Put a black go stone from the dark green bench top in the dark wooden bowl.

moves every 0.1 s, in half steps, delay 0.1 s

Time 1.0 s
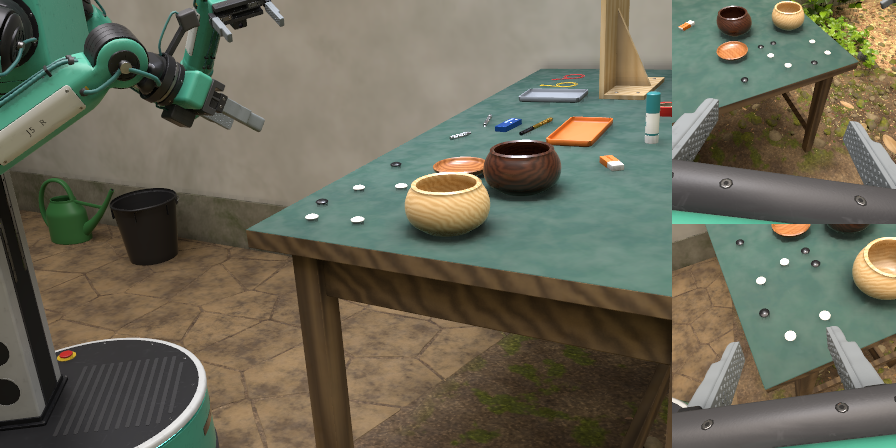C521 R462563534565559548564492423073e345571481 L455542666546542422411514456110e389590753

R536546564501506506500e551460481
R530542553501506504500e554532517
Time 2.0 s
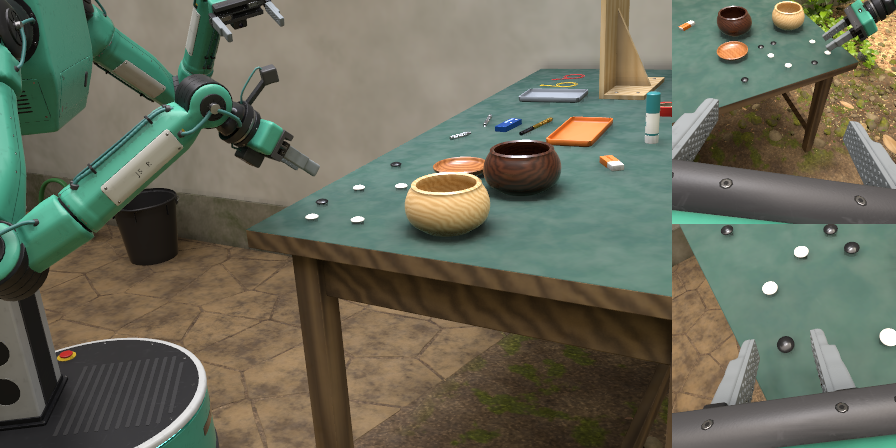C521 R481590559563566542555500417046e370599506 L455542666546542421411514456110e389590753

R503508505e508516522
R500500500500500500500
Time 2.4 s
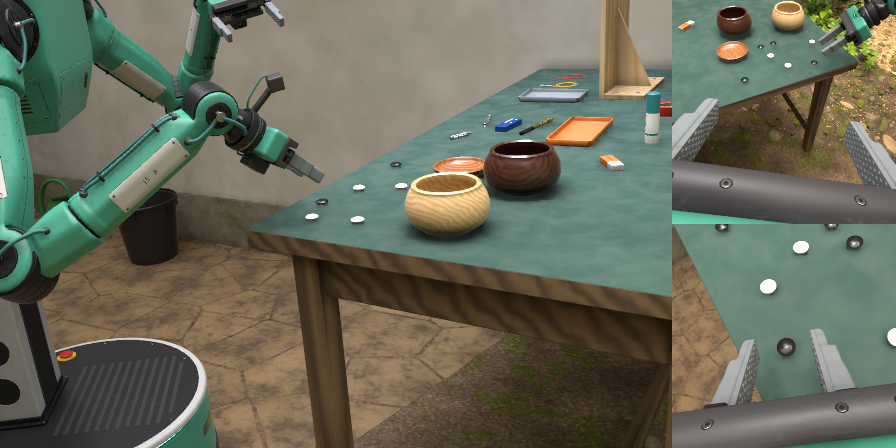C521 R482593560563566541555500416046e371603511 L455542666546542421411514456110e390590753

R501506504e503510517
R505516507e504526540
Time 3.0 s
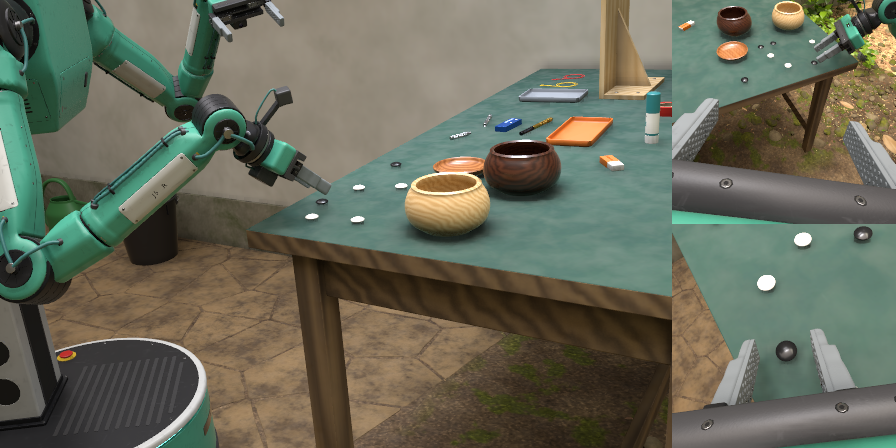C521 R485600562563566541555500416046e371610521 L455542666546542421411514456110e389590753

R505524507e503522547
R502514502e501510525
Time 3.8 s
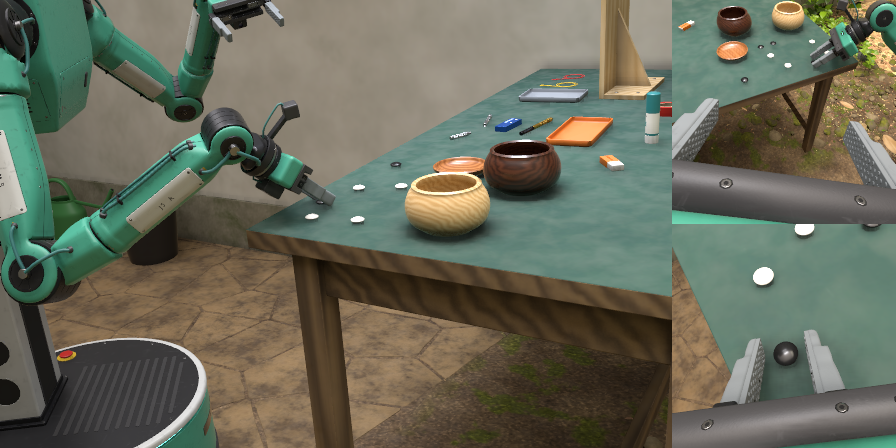C521 R486605564563566542555501416025e371615531 L455542666546542421411514456110e389590753

hold
hold
hold
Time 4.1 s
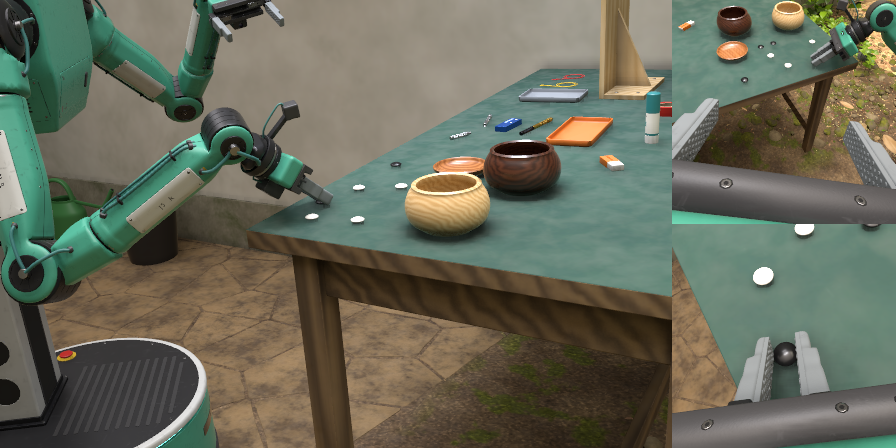C521 R486605564563566541555501416020e371615531 L455542666546542421411514456110e389590753

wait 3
R498496500
hold
hold
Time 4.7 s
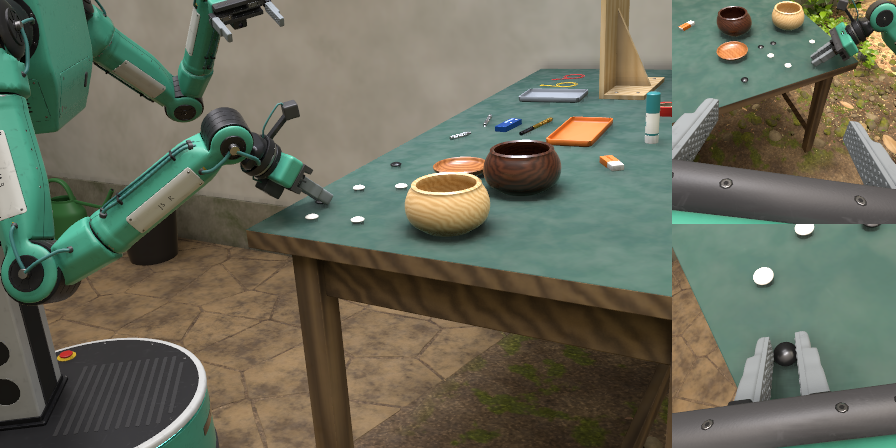C521 R486605564563566541555501416020e371615531 L455542666546542421411514456110e389590753

R498496502
R500482500e513504517
R504466501e528508532
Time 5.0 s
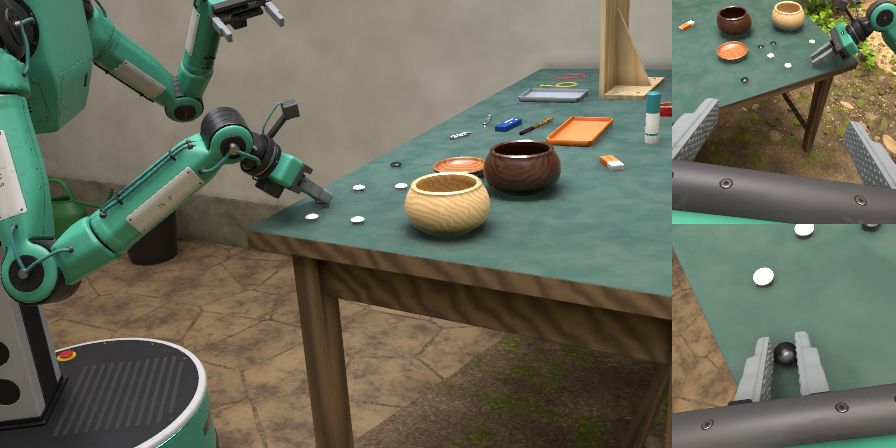C521 R486604564563566541555501416020e371615531 L455542666546542421411514456110e389590753

R515448499e549498522
R529434498e567484511
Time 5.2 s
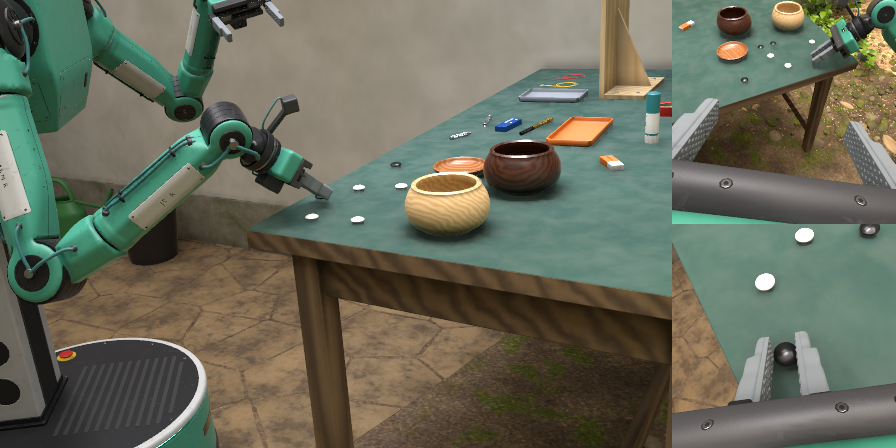C521 R486601564563566542555501416020e374615534 L455542666546542421411514456110e389590753

R552428494498502500500e592478530
R572434496498504502500e605472535
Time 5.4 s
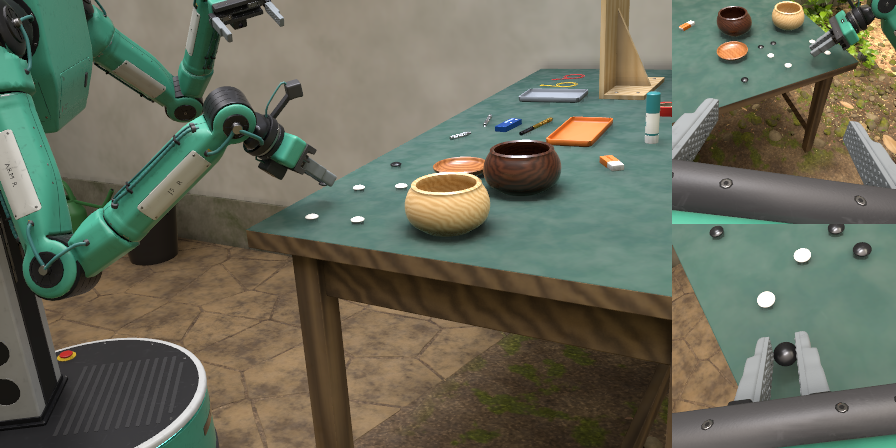C521 R489595563563566542555501416020e380614536 L455542666546542421411514456110e390590753

R588444497498508502500e604460522
R595454492498512502500e596452511
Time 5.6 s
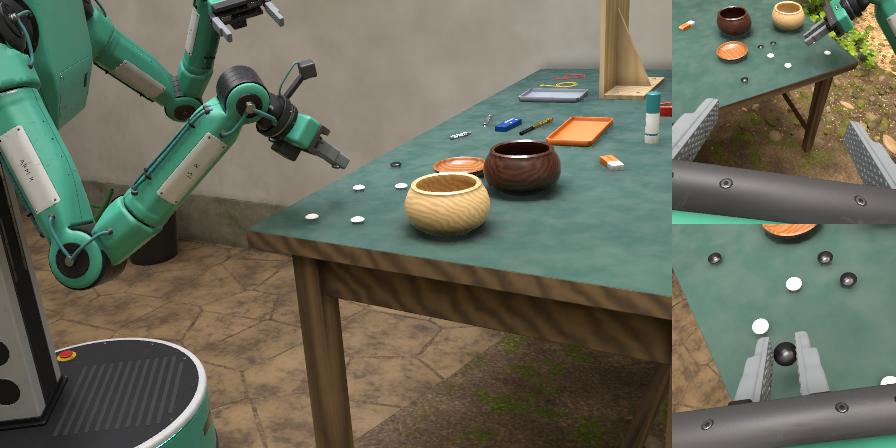C521 R497588563563566541554501416020e391611540 L455542666546542421411514456110e389590753

R600464491498512502500e590452520
R601472493498512502500e589454546
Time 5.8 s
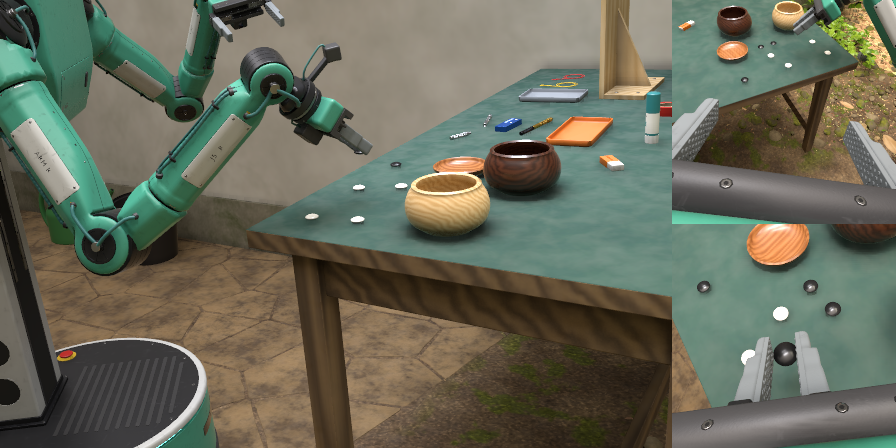C521 R507583562564568537550501414020e401606541 L455542666546542421411514456110e389590753

R603480494498512502500e582452549
R603486494498512502500e575446533
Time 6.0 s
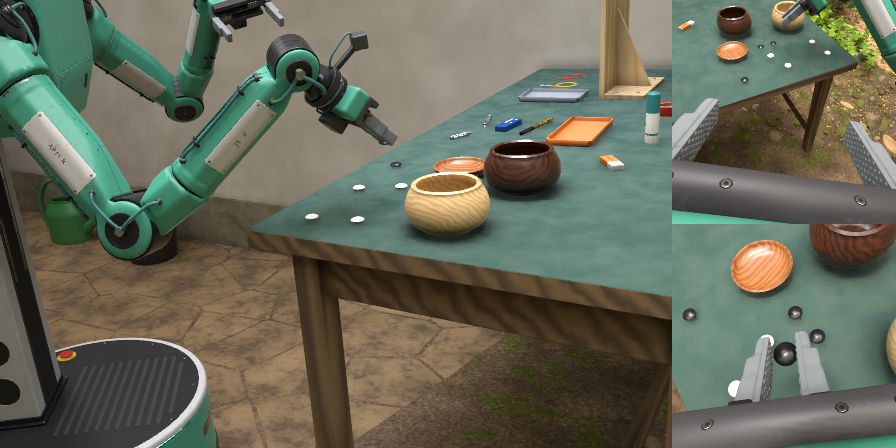C521 R518580561564568535547501412020e410601545 L455542666546542421411514456110e389590753

R604492492498512502500e570440520
R604496492498512502500e566436517
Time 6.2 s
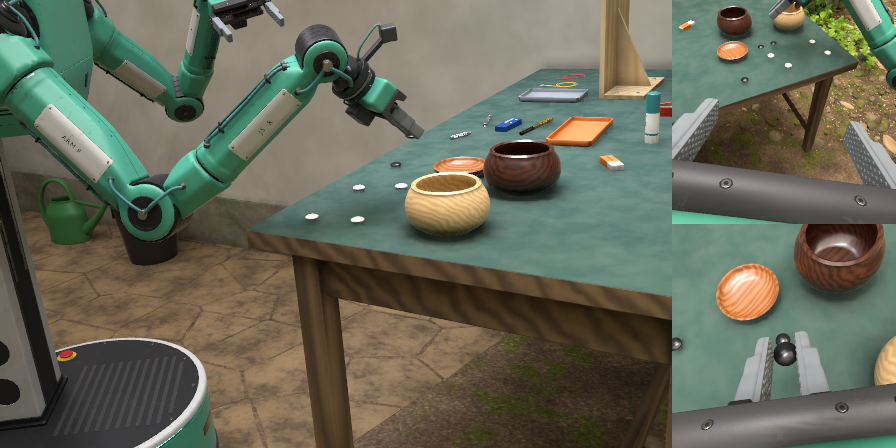C521 R529579561565570532543501410020e418596549 L455542666546542421411514456110e389590753

R605504492498512502500e566430519
R604508492498512502500e563426521
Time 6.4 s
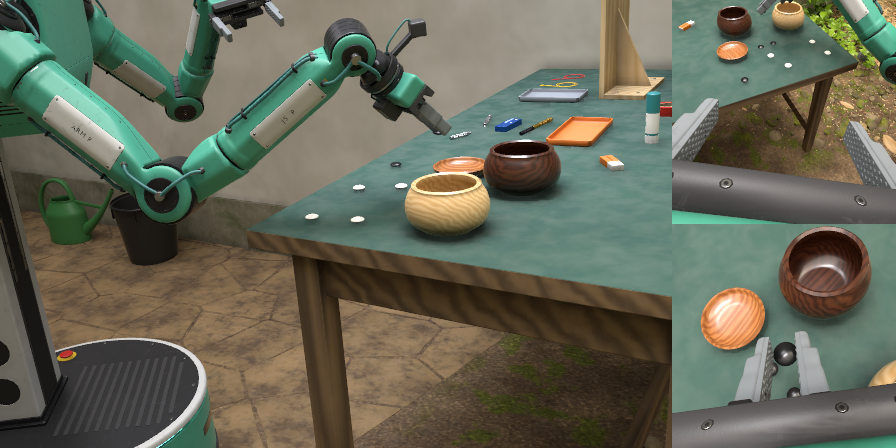C521 R540578560565570529540501408020e426589550 L455542666546542421411514456110e389590753

R595512492498512502500e557424519
R583514492498512502500
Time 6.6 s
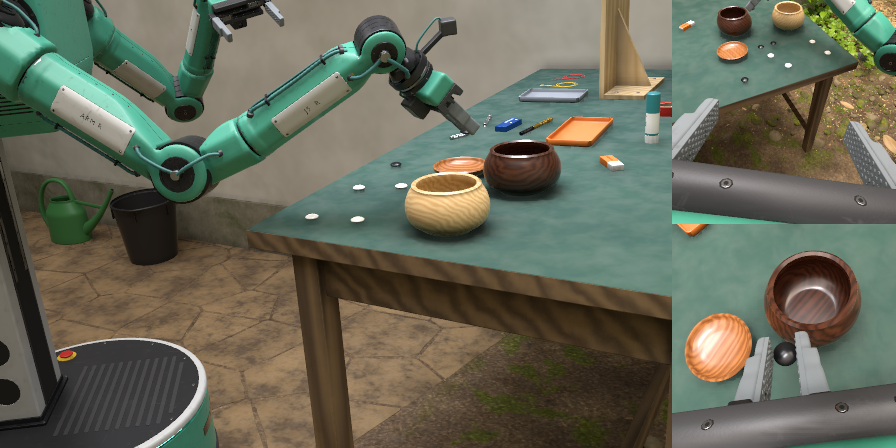C521 R552579559565572526536501407020e432581552 L455542666546542421411514456110e389590753

R562514494498508500500
R544512496498506500500
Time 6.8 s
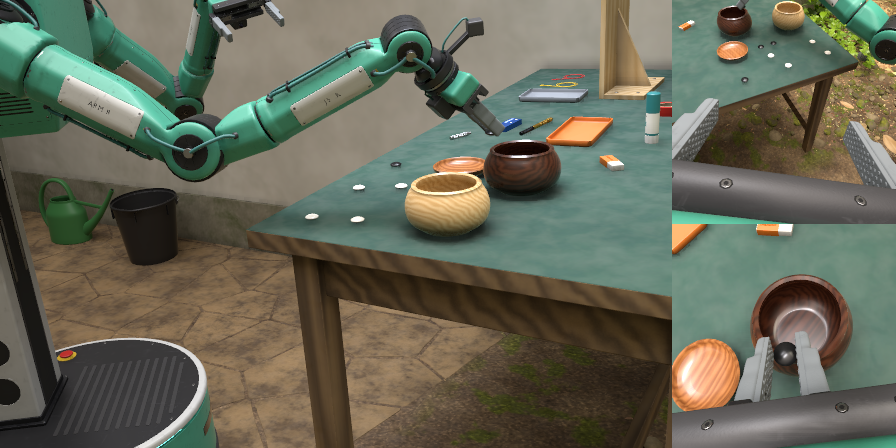C521 R561581559565572523532501405020e438573554 L455542666546542421411514456110e389590753

R521508498
hold
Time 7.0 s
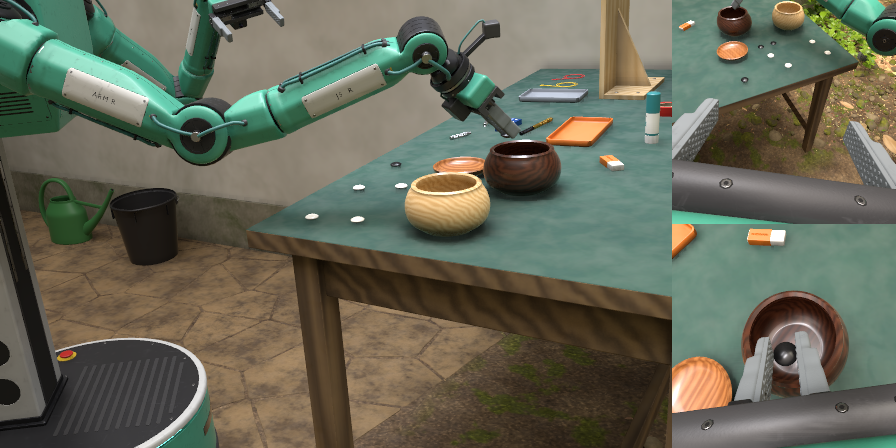C521 R566582558565573521530500405020e441568555 L455542666546542421411514456110e389590753

hold
hold
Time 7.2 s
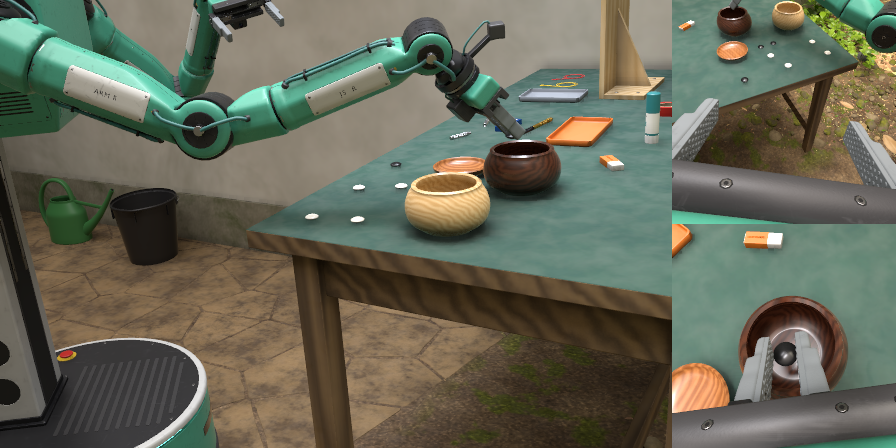C521 R567583558566573520530500405020e441567556 L455542666546542421411514456110e389590753

R508516500500506502500
R516534499499510506500
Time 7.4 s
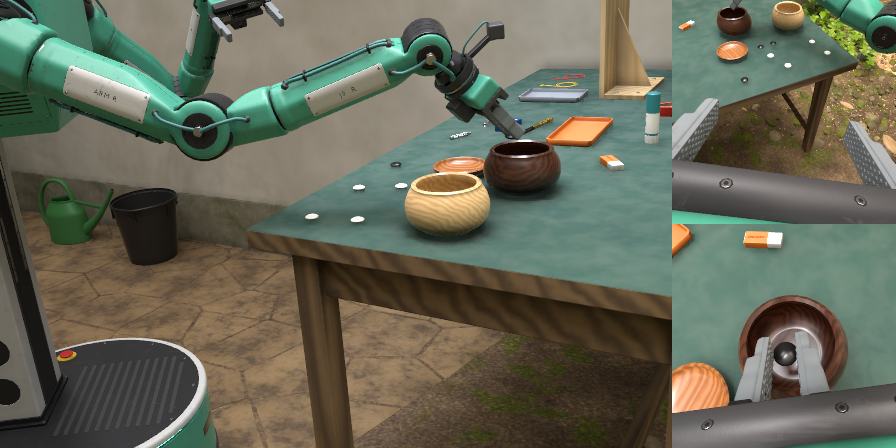C521 R567583558566573520530500405020e441567556 L455542666546542421411514456110e389590753

R524554503498514510500
R526560503498516512500
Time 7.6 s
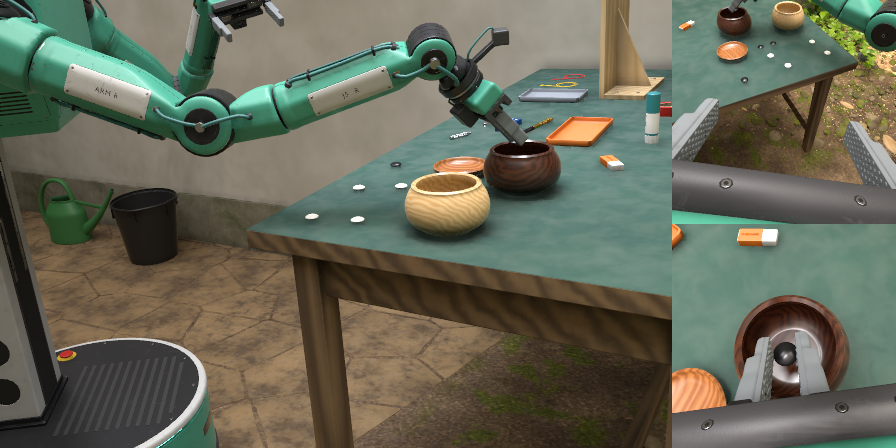C521 R569587558565574518526500404020e442565557 L455542666546542421411514456110e389590753

R520556504498512508500
R512542500
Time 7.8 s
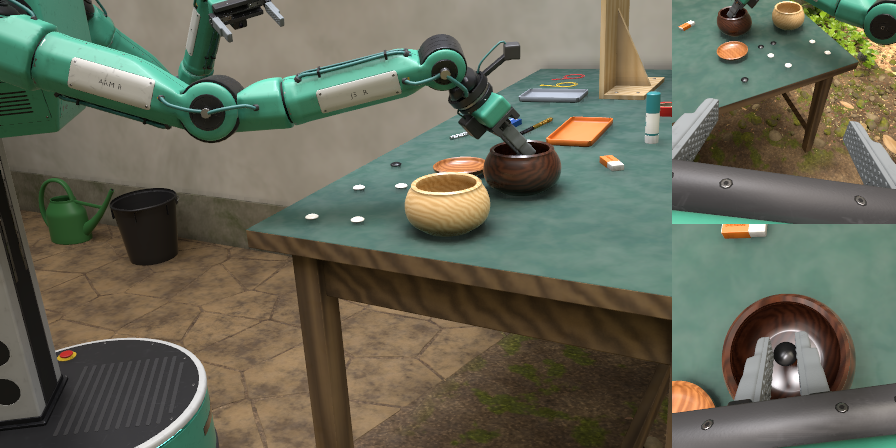C521 R573594559562577514521501402020e445559559 L455542666546542421411514456110e389590753

R504528499
R500514500
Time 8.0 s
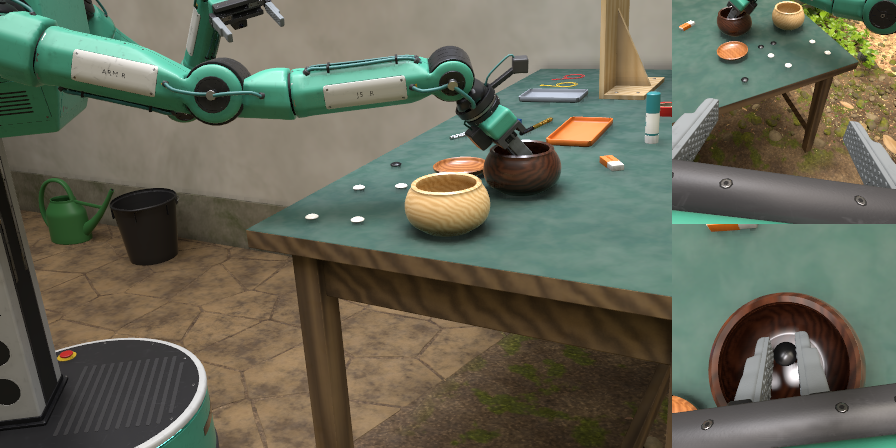C521 R574599559562578512519501402020e447553560 L455542666546542421411514456110e389590753

hold
hold
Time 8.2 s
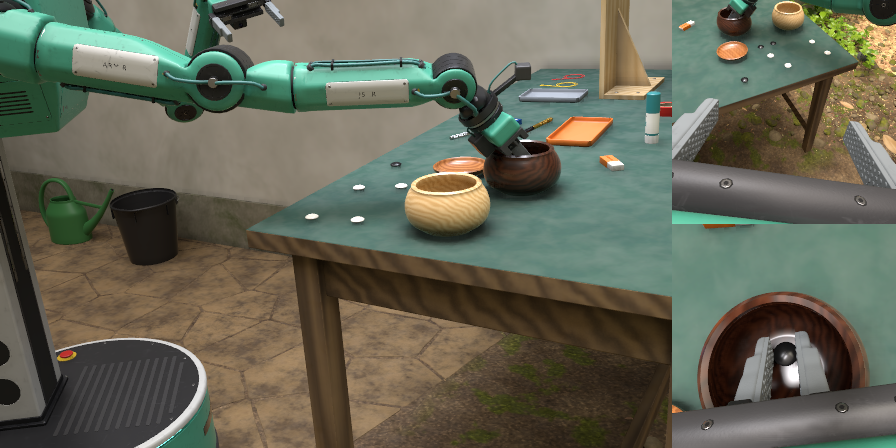C521 R575601559562578512519501402020e448548561 L455542666546542421411514456110e389590753

hold
hold
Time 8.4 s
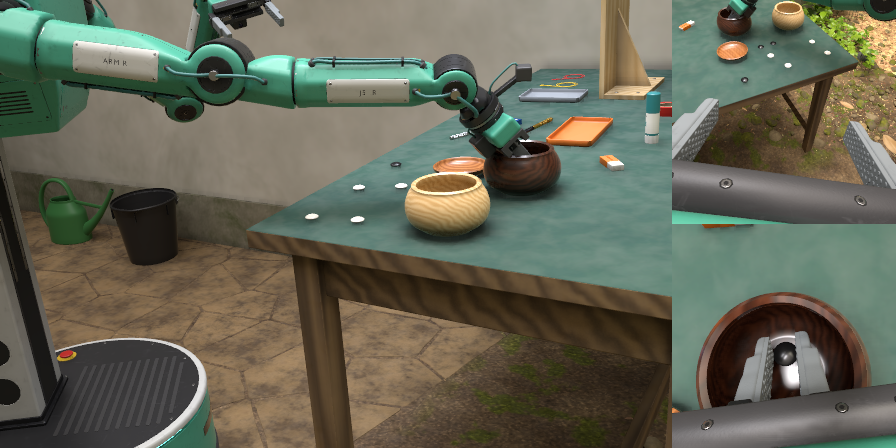C521 R575601559562578512519501402020e449546561 L455542666546542421411514456110e389590753

hold
R492498500498500500510
R492498500498500500509
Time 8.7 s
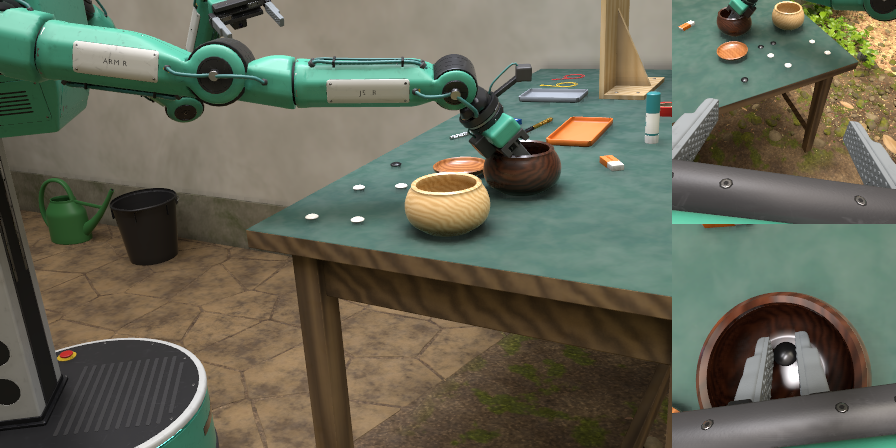C521 R575601559562578512519500402020e449547561 L455542666546542421411514456110e389590753

R492498500500500500500
hold
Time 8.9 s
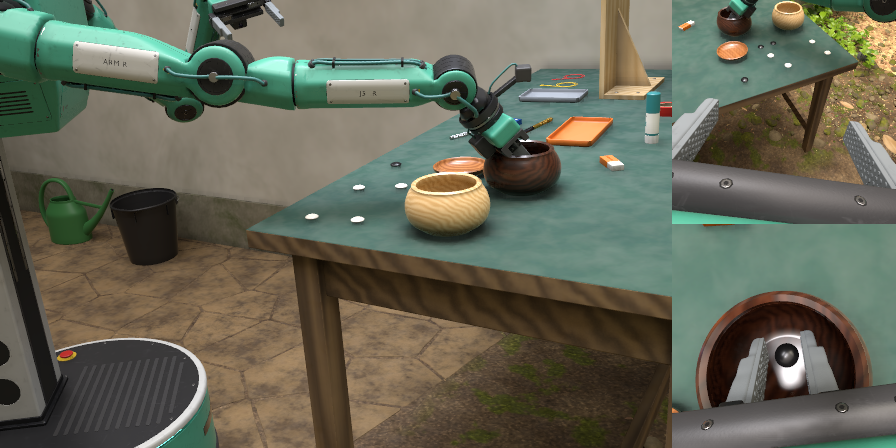C521 R575601559562578511519500402029e449547561 L455542666546542421411514456110e389590753

R492492500
R488476500
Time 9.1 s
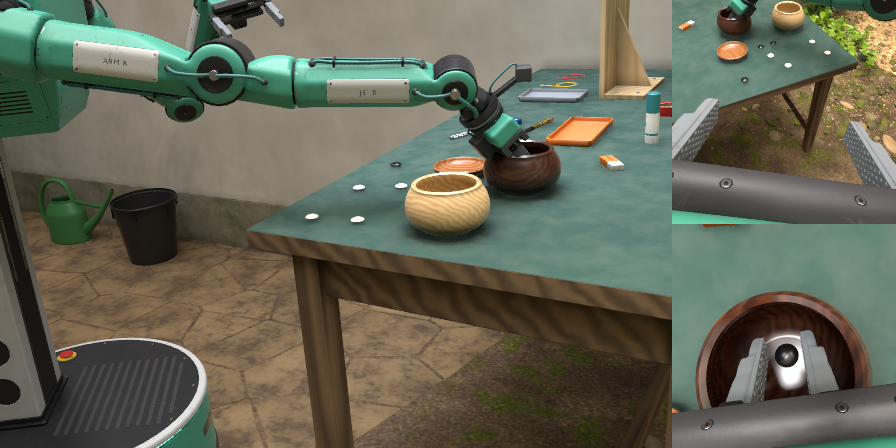C521 R575601559562578512519500402029e449546561 L455542666546542421411514456110e389590753

R480458498
R471438494
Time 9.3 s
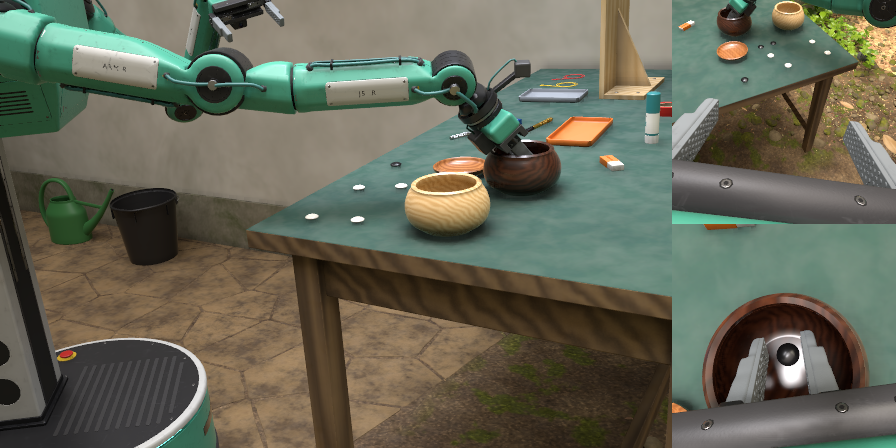C521 R575598559562578512519500402029e448550561 L455542666546542421411514456110e389590753

R463422491
R451412488501498494500
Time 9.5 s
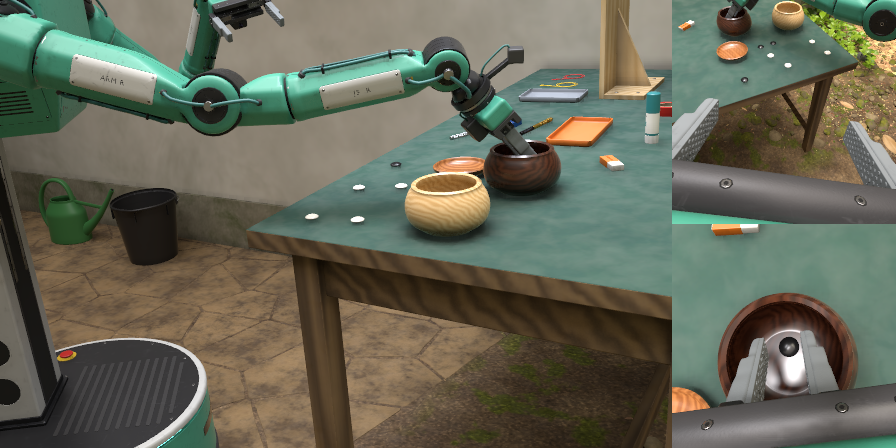C521 R572592558562578512519500402029e445558560 L455542666546542421411514456110e389590753

R443410487502496488540e469560471
R433416487505494485540e463566481
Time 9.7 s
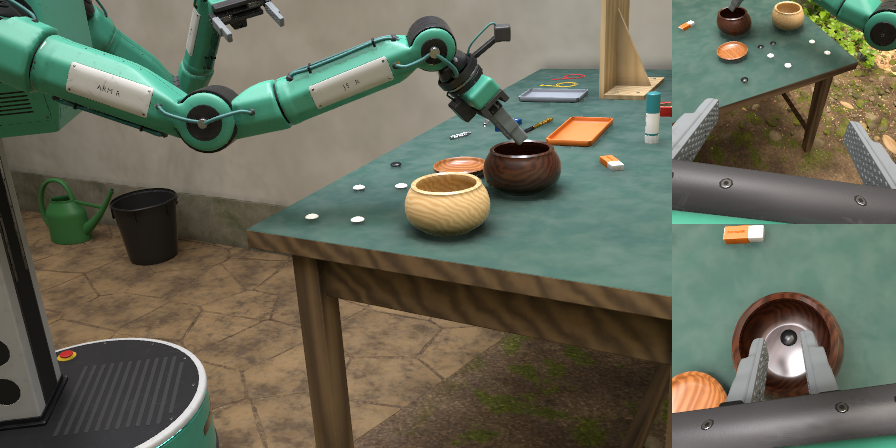C521 R566582557564576512519500402029e442565558 L455542666546542421411514456110e389590753

R429422486506492481540e466564510
R438442486503492482540e474552528
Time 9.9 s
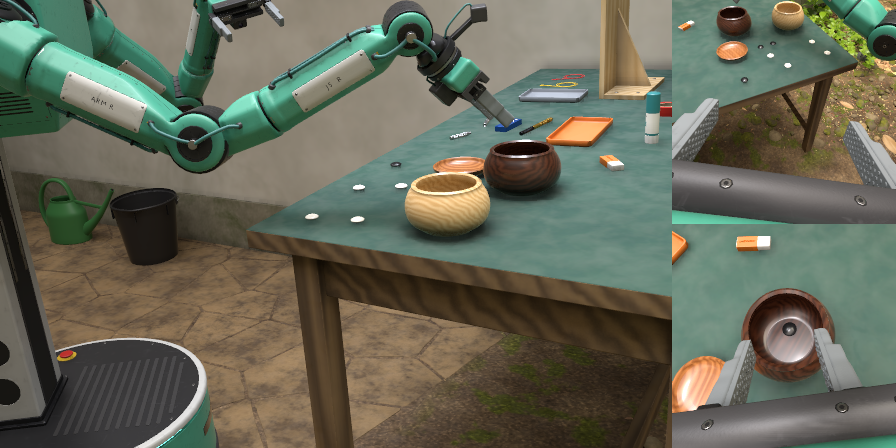C521 R559574556568572515522500402063e438572555 L455542666546542421411514456110e389590753

R453460489502494488539
R474480495501496494500
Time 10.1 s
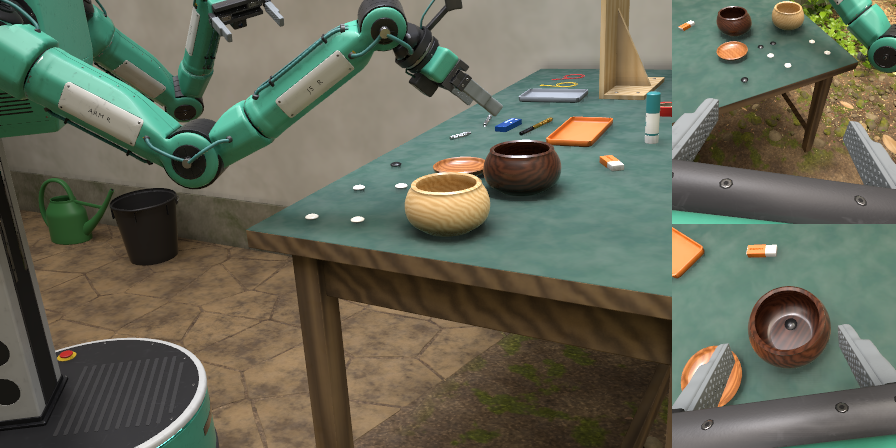C521 R553568554572567518524499403102e435579558 L455542666546542421411514456110e389590753

R491492496
hold
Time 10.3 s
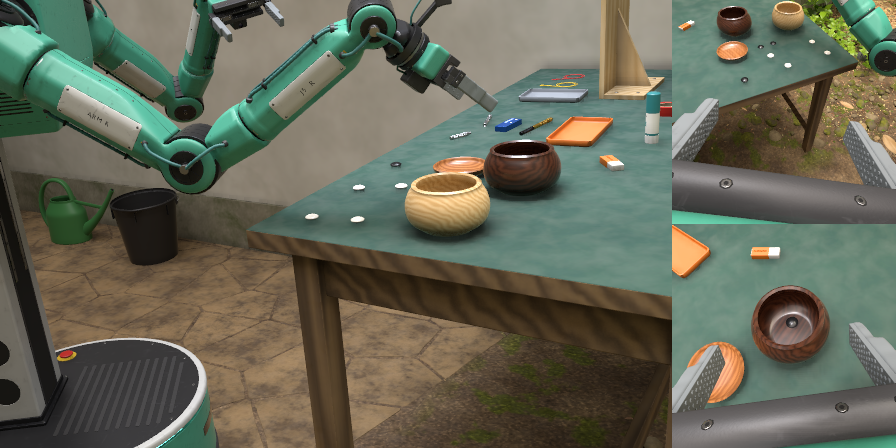C521 R551567554573566519526499403110e433581558 L455542666546542421411514456110e389590753

hold
R498498500
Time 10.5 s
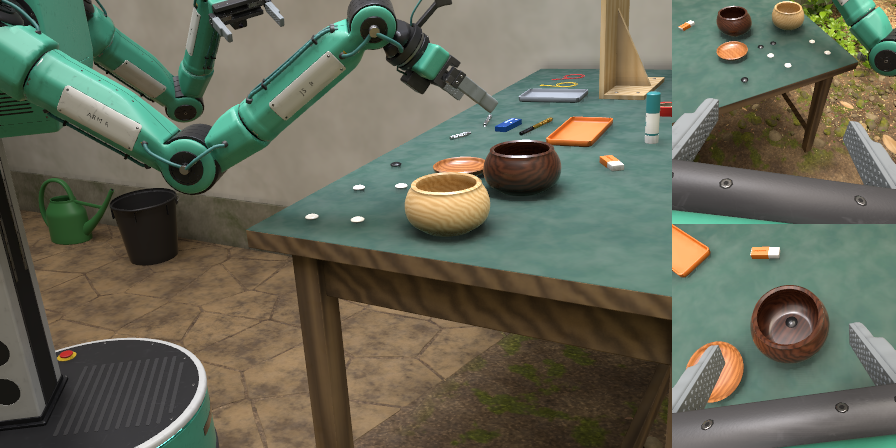C521 R551567554573566519526499403110e433581558 L455542666546542421411514456110e389590753

hold
hold
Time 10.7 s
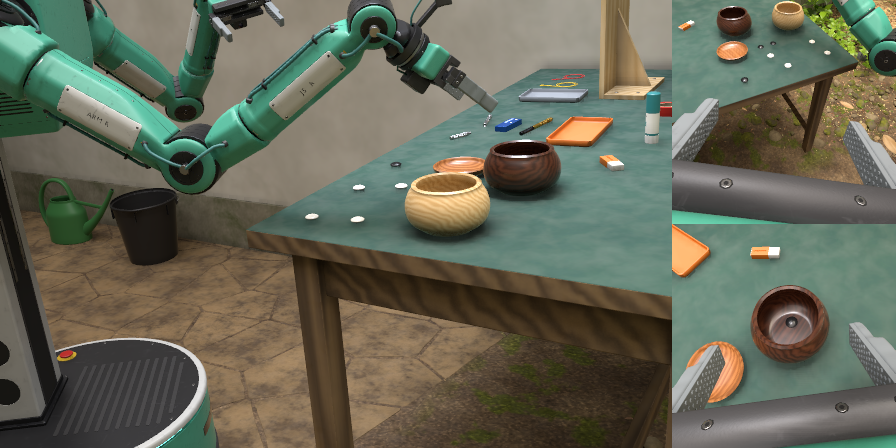C521 R551567554573566519526499403110e433581558 L455542666546542421411514456110e389590753

hold
hold
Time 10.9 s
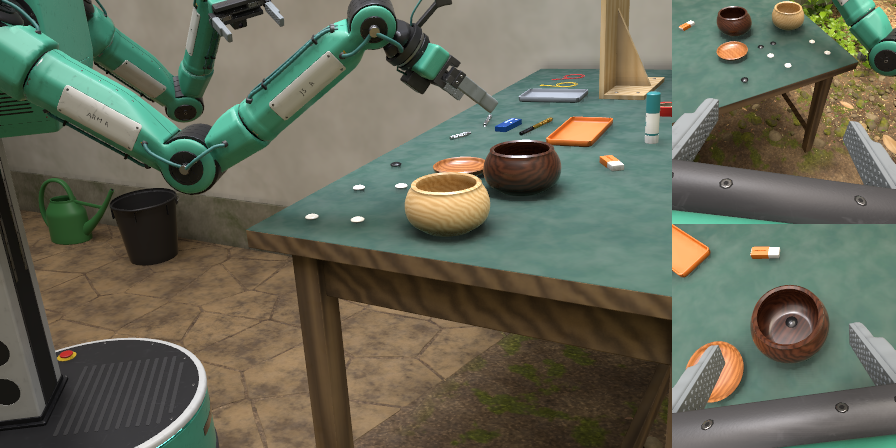C521 R551567554573566519526499403110e433581558 L455542666546542421411514456110e389590753

hold
hold
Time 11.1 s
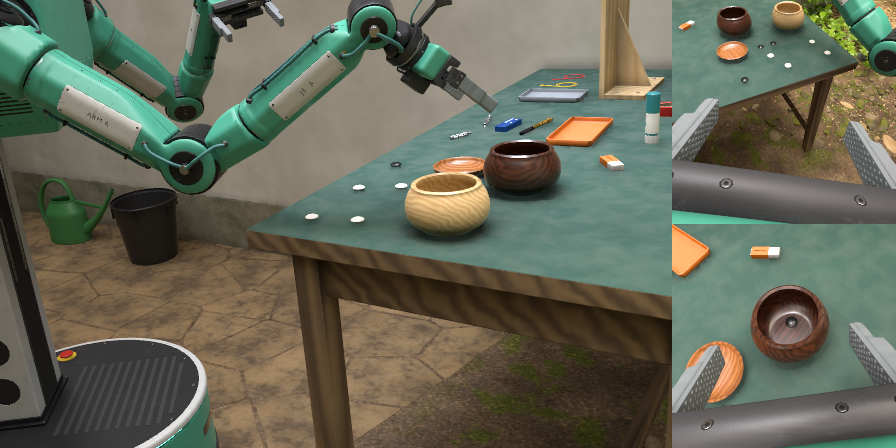C521 R551567554573566519526499403110e433581558 L455542666546542421411514456110e389590753

done
